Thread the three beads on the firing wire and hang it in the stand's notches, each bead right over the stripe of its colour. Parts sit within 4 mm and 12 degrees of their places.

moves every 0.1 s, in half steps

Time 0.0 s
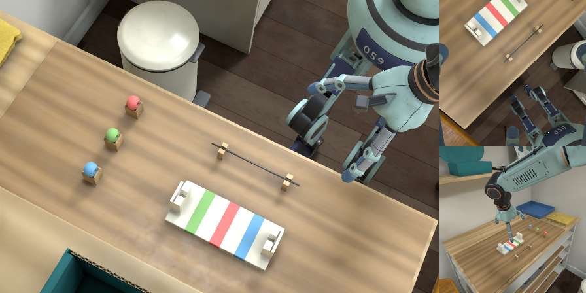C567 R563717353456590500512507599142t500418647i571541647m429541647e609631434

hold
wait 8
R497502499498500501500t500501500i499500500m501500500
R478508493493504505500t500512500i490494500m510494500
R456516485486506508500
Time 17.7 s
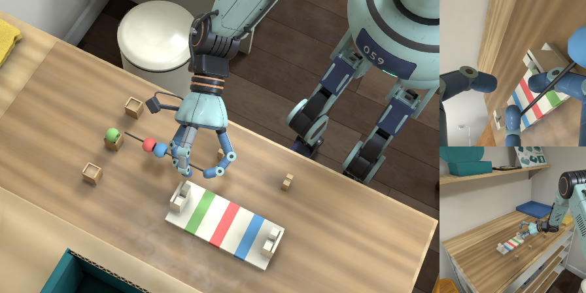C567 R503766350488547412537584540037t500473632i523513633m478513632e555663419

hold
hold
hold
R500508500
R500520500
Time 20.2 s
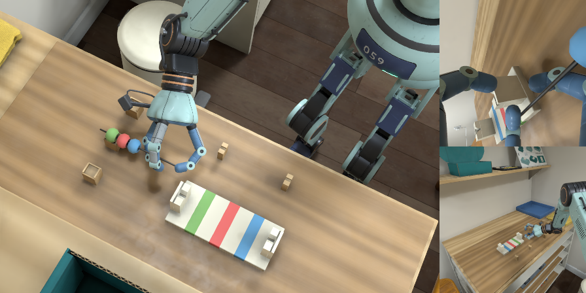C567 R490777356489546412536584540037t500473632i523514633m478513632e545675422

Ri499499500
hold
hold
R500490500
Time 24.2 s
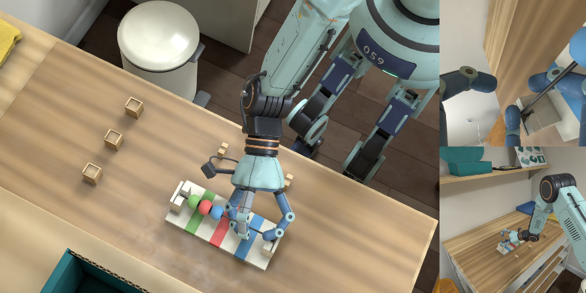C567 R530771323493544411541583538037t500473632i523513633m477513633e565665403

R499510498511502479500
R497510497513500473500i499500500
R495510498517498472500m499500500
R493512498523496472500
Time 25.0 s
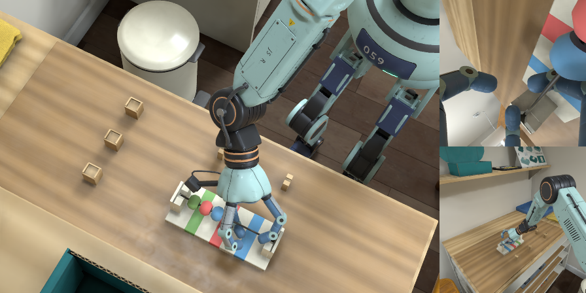C567 R529776323513565425564552557037t500473632i523513633m477513633e563667403

R496506500516498485500
R496508500520498480500
R498508505522498479500
R504506516515498488500
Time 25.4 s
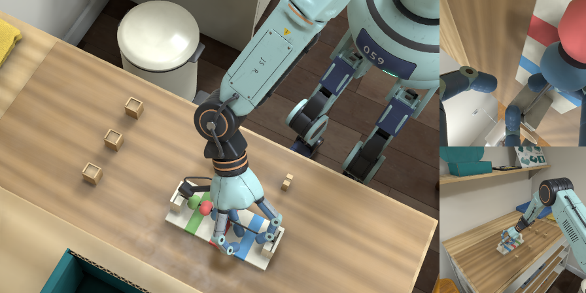C567 R528778323524573435569534564037t500473632i523513633m477513633e561670402

R512498525507498497500
R520490529
R518486531502500506500
R511480528502498516500
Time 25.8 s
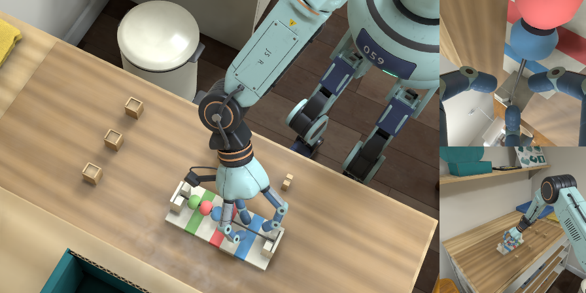C567 R531777329524575438569532565037t500473632i523513633m477513633e563665404

R495478527503498525500
R470486533503500525500
R452496537503500525500
R447502535504498526500
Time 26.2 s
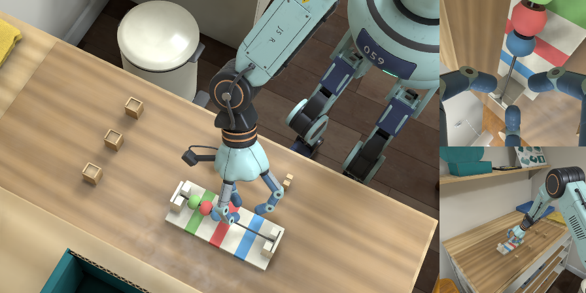C567 R526774337510579439561543566037t500473632i523513633m477513633e567659409

R455508528503498525500
R462512519502500527500
R473514508502500527500
R484512502502500527500
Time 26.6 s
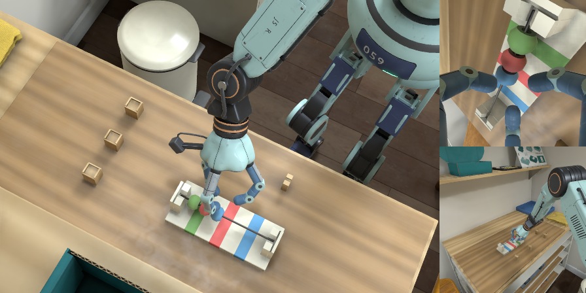C567 R517775341497580440552552568037t500473632i523513633m477513633e566658410

R494510500502500521500
R497504499502500512500
hold
hold
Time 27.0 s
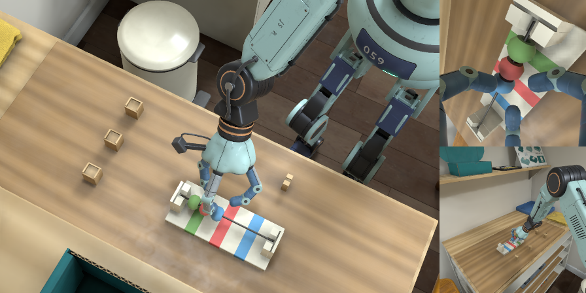C567 R516777341487580442545557569037t500473632i523513633m477513633e567658409

R500500500
R500504500
R500510500
R500514500498502501500
R504510499
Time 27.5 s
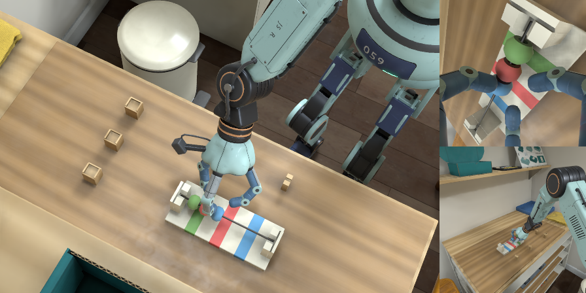C567 R516779341487580441545557568037t500473632i523513633m477513633e567659408

R511506496
R519504493
R524506489
R528504485
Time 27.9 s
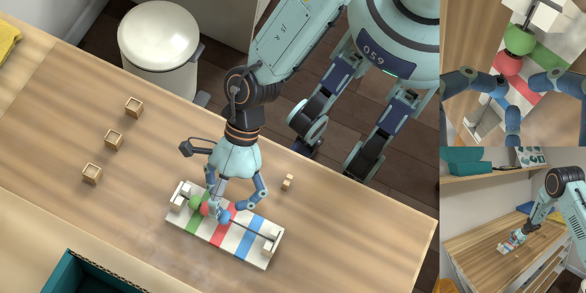C567 R519780339486580441546558568038t500473632i523513633m477513633e568659407

R532502483t500501501
R532502483
R529502487
R525502488
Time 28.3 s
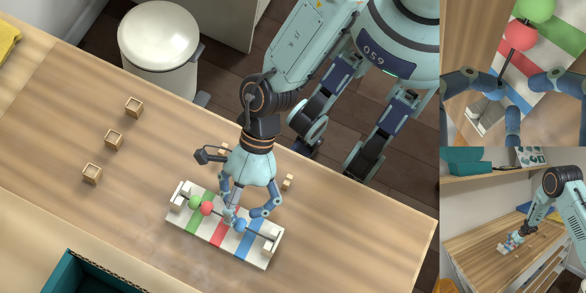C567 R525780337486580441546558568037t500474633i523513633m477513633e571658405

R522500490
R518500491
R514500492
R509500495
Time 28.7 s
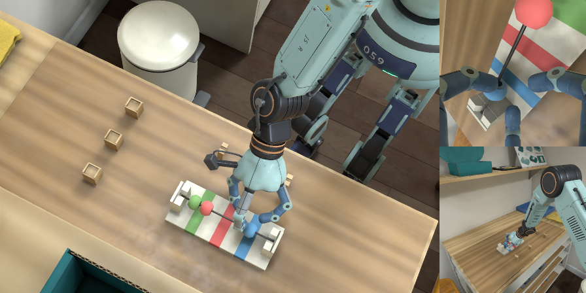C567 R530780334486580441545558568037t500474633i523513633m477513633e573657404

hold
R502500499
hold
hold
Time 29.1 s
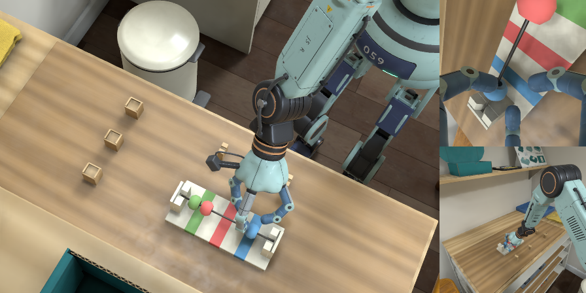C567 R530780334486580441545558568037t500474633i523513633m477513633e573657404

R491490504501498497500
R480482510
R462482519
R450486526
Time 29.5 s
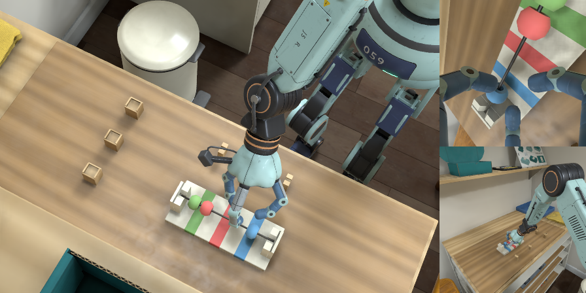C567 R526777336488580441546557569037t500474633i523513633m477513633e572656406

R440490529
R440496529
R447500524
R460504519
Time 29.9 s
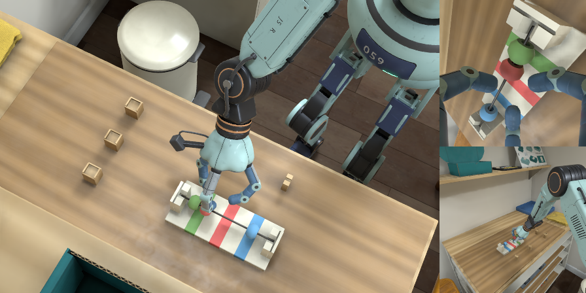C567 R514776342488580441546557568037t500474633i523513633m477513633e567658410

R476508511
R489510504
R496512501
R500512500
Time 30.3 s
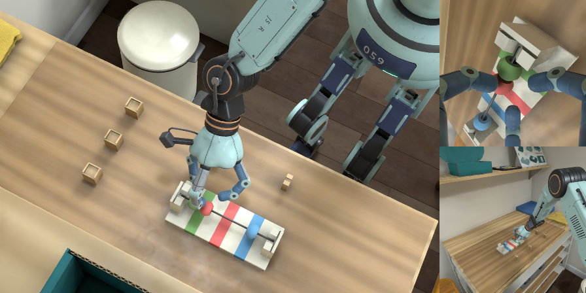C567 R510778344488580441546557569037t500474633i523513633m477513633e564660410

R506508498
R509504496
R516506492
R522506490
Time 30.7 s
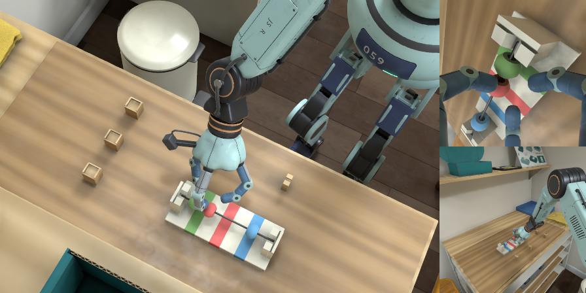C567 R512779343488580441546557568037t500474633i523513633m477513633e565660409

R524504489
R523504487
R520502490
R516502492
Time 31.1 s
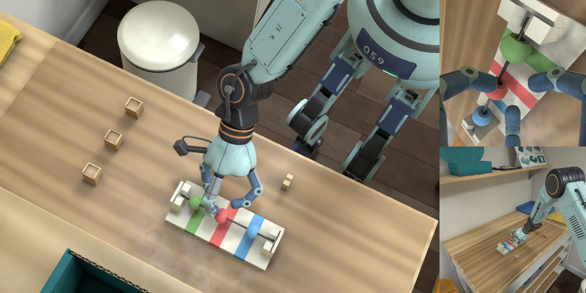C567 R517780341488580441546557568037t500474633i523513633m477513633e567659408

R510500494
R507500495
R504500499
hold
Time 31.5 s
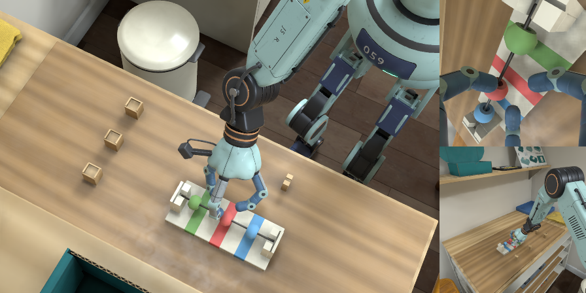C567 R519780340488580442546557568037t500474633i523513633m477513633e567659407

hold
hold
R491490504
R478480510501500502500
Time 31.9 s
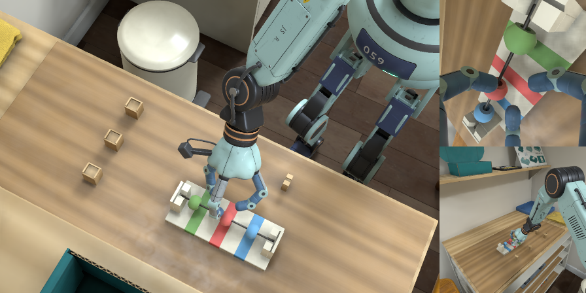C567 R518779340488580442546557569037t500474633i523513633m477513633e567659408

R460480519
R445486525
R446494527
R455500522
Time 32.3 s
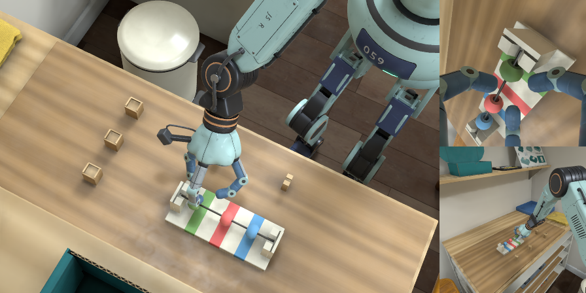C567 R509776344487580442545557569037t500474633i523513633m477513633e564659411

R475508512
R487512505
R496514501
R500516500
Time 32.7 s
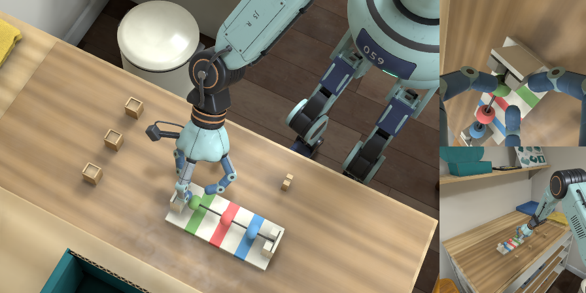C567 R504778347487580442545557569037t500474633i523513633m477513633e561662411

R504512499
R507504495
R510502494
R511500496
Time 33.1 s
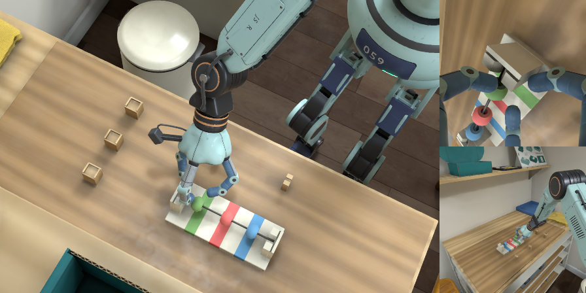C567 R505780346487580442545557569037t500474633i523513633m477513633e561662411

R507500497
R504500499
R502500499
hold
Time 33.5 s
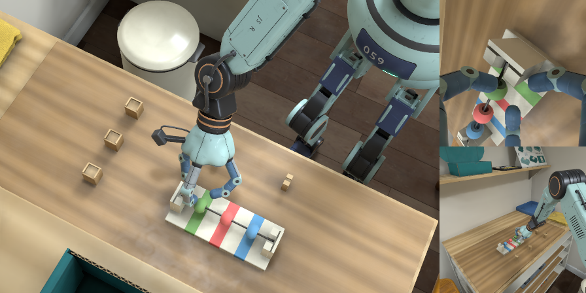C567 R507780345487580442545557569037t500474633i523513633m477513633e562662410

hold
hold
hold
R500490500498502501500t500496500i503502500m497502500
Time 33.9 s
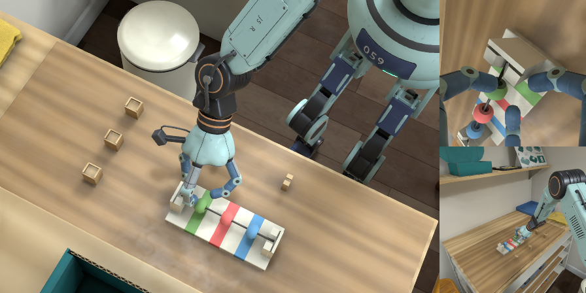C567 R507780345487580442545557569037t500474633i523513633m477513633e562662410

R499476503496502501500t500492504i513508511m487507511
R501462508494500502500t500480513i519512513m481511513
R506452515493500503500t500468513i530518512m470517512
R514440527493500503500t500465508i533519505m467519505
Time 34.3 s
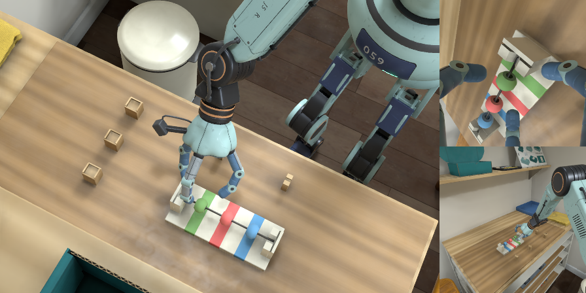C567 R507774346486578439545560566068t500460642i538522644m462522644e565657414

R520432535493500505500t500464502i529517501m471517501
R523432545493498505500
R526436550493498503500
R526446550493500503500
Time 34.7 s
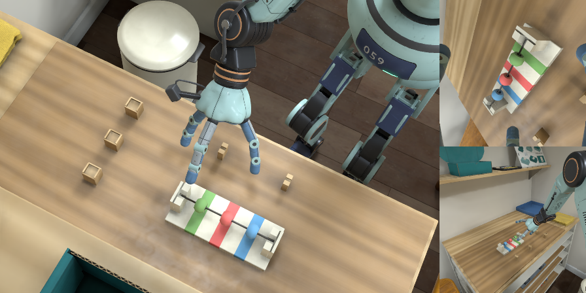C567 R512758356483574434542566563142t500419647i571541646m429541647e575646422

R524456546494500502500
R518468536494500502500
R511482524
R504492509497500499500
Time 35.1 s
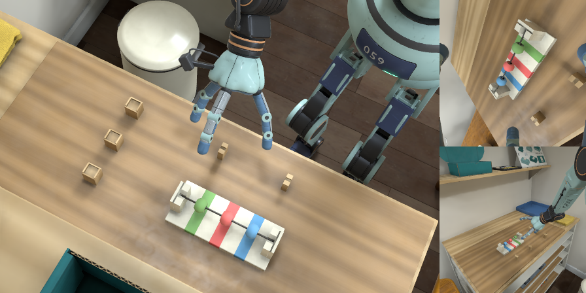C567 R516750364481570431541569560142t500418647i571541646m429541646e581641428

R501498502
hold
hold
hold
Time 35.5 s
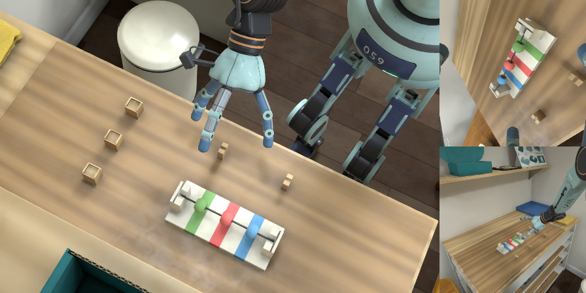C567 R516750364482570431542569559142t500418647i571541646m429541646e581640428

hold
hold
hold
hold
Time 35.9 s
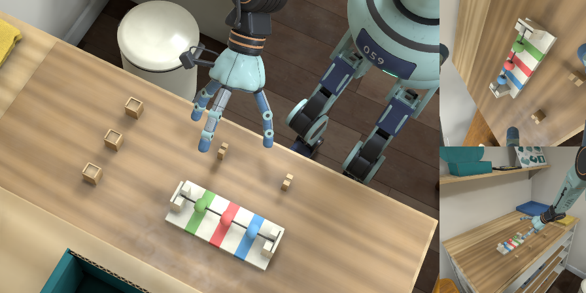C567 R516750364482570431542569559142t500418647i571541646m429541646e581640428

done
